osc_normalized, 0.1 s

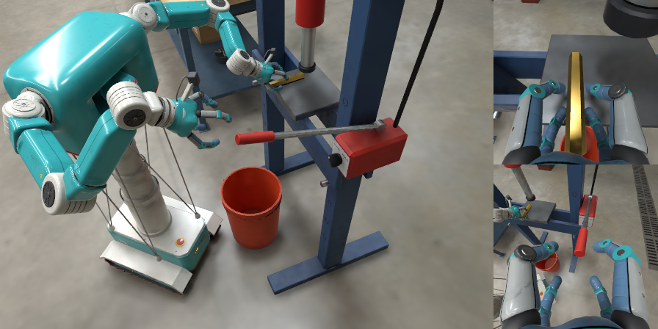R 574 -177 1246, 41 64 -65, 35 -77 -54, 70, tips 0 -42 123, 41 0 123, 0 41 123, -41 0 123. L 502 445 905, 54 55 -64, 82 -16 55, 43, tips 0 29 122, 29 0 122, 0 -27 122, -28 0 122. Camera 941 -719 1838, -31 58 -75, 91 40 -7

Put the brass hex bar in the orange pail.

[0.000, 0.000, 0.000, 0.000, 0.000, 0.000, -0.12, 0.000, 0.000, 0.000, 0.000, 0.000, 0.000, 0.000, 0.000, 0.000, 0.000, 0.000, 0.000, 0.000, 0.000, 0.000, 0.000, 0.000, 0.000, 1.00, 0.000, -0.065, -0.040, -0.086, 0.000, -0.066, 0.000, 0.084, -0.063, 0.084, 0.000, -0.065]
